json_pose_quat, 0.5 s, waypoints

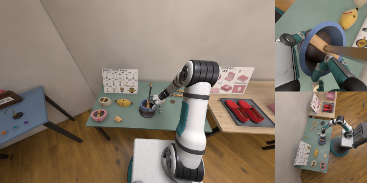R 528 85 121, 4 50 -86, 96 -25 -10, 156, tips 0 -73 146, -20 7 93, 37 56 154, -69 95 129, -112 -36 129. Base. Camera 21 190 897, 65 3 -76, 5 -100 0
{"arm": {"position": [0.528, 0.085, 0.121], "rotation": [0.196, -0.770, -0.581, -0.174], "gripper": 0.156, "thumb": [0.000, -0.073, 0.146], "index": [-0.020, 0.007, 0.093], "middle": [0.037, 0.056, 0.154], "ring": [-0.069, 0.095, 0.129], "little": [-0.112, -0.036, 0.129]}, "base": [0.000, 0.000, 0.000]}

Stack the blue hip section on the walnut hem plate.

{"arm": {"position": [0.528, 0.085, 0.111], "rotation": [0.194, -0.771, -0.581, -0.175], "gripper": 0.141, "thumb": [0.000, -0.072, 0.147], "middle": [0.038, 0.054, 0.153], "ring": [-0.069, 0.095, 0.130], "little": [-0.112, -0.036, 0.130]}}
